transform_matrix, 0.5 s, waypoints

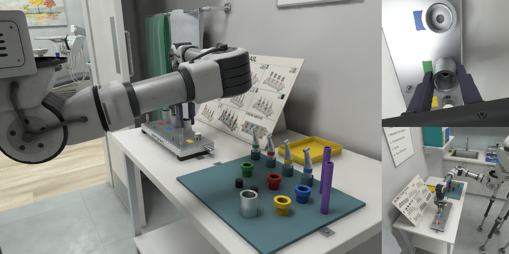R 717 231 65, 0 0 -100, 100 1 0, 35. Base. Camera 155 -544 370, 57 76 -32, 79 -61 -5
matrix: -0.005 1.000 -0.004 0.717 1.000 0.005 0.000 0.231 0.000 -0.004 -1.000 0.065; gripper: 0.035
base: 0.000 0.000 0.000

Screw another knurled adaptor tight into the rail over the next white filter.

matrix: 0.864 0.504 0.002 0.717 0.504 -0.864 -0.004 0.231 0.000 0.005 -1.000 0.065; gripper: 0.025
